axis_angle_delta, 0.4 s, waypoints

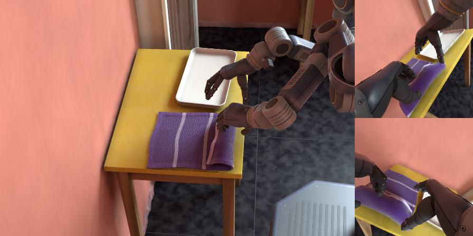R 420 -26 843, 15 31 -94, 98 8 19, 96, tips 15 -12 123, 21 105 124, 4 106 125, -13 106 121, -28 104 102. L 374 84 836, 14 -22 -97, -90 39 -22, 36, tips 15 -21 124, 21 -72 125, 4 -72 125, -13 -72 122, -28 -74 109. Base. Camera 224 1228 2008, 20 -69 -70, -97 -21 -7

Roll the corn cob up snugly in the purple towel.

right position: -0.2 -0.1 0.0; rotation: 0.65 -0.02 -0.76 1.3; thumb: 0.0 0.0 0.0; index: 0.0 0.0 0.0; middle: 0.0 0.0 0.0; ring: 0.0 0.0 0.1; little: 0.0 0.0 0.0
left position: 0.1 0.0 -0.1; rotation: -0.08 0.99 -0.13 0.2; gripper: 3.6; thumb: 0.0 0.0 0.0; index: 0.0 0.0 0.0; middle: 0.0 0.0 0.0; little: 0.0 0.0 0.0
base: 0.0 0.0 0.0
